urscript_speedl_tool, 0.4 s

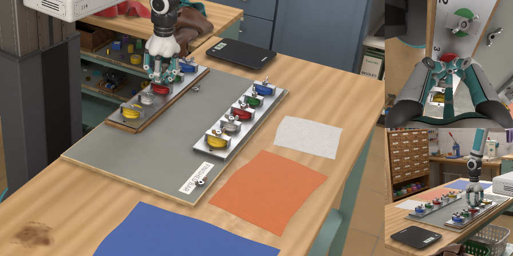R -34 925 1764, 0 100 0, 38 0 -93, 17, tips 0 -13 144, 13 -7 145, 14 12 146, -11 14 146, -13 -5 145. Camera 997, 4 53 85, 100 -7 0

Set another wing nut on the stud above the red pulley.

speedl(in_tool([0.000, 0.000, 0.000, 0.00, 0.00, 0.00]), a=5)
rq_move(175)
set_thumb([0.000, -0.046, 0.007])
set_index([0.060, -0.013, 0.001])
set_middle([0.011, 0.030, 0.000])
set_ring([-0.018, 0.027, 0.001])
set_little([-0.043, -0.016, 0.002])
